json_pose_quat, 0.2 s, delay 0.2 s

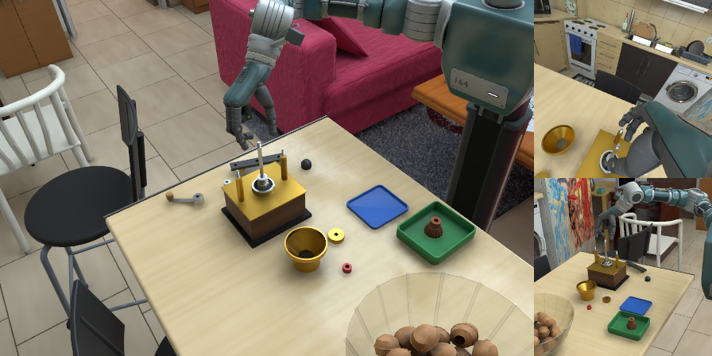R 568 -184 227, 4 36 -93, 99 -13 -1, 42, tips 15 14 126, 22 83 127, 6 58 117, -10 40 66, -21 39 59. Camera 1013 424 796, -45 -59 -67, -76 65 -7
{"arm": {"position": [0.568, -0.184, 0.227], "rotation": [0.123, -0.740, -0.647, -0.134], "gripper": 0.042, "thumb": [0.015, 0.014, 0.126], "index": [0.022, 0.083, 0.127], "middle": [0.006, 0.058, 0.117], "ring": [-0.010, 0.040, 0.066], "little": [-0.021, 0.039, 0.059]}}

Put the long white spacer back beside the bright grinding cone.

{"arm": {"gripper": 0.072, "thumb": [0.015, -0.012, 0.123], "index": [0.015, 0.105, 0.124], "middle": [0.006, 0.044, 0.075], "ring": [-0.010, 0.041, 0.066], "little": [-0.021, 0.040, 0.058]}}
